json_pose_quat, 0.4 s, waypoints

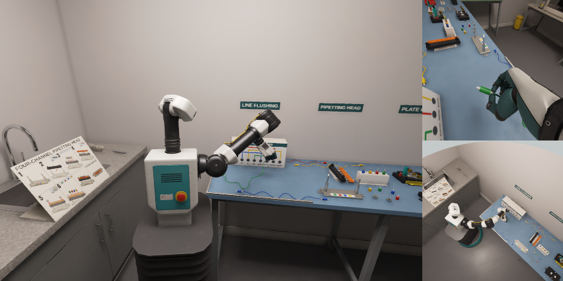R 418 -580 157, 35 -33 -88, -83 -54 -13, 0, tips 18 36 106, 19 53 108, 7 45 63, -10 43 56, -22 42 51. Base. Camera -821 -113 746, 94 -6 -34, -6 -100 0
{"arm": {"position": [0.418, -0.580, 0.157], "rotation": [0.058, 0.842, -0.478, 0.242], "gripper": 0.000, "thumb": [0.018, 0.036, 0.106], "index": [0.019, 0.053, 0.108], "middle": [0.007, 0.045, 0.063], "ring": [-0.010, 0.043, 0.056], "little": [-0.022, 0.042, 0.051]}, "base": [0.000, 0.000, 0.000]}

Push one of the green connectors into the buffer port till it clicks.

{"arm": {"position": [0.477, -0.593, 0.083], "rotation": [-0.055, 0.938, -0.282, 0.196], "thumb": [0.019, 0.040, 0.104], "index": [0.020, 0.048, 0.105], "ring": [-0.010, 0.043, 0.055]}, "base": [0.000, 0.000, -0.001]}
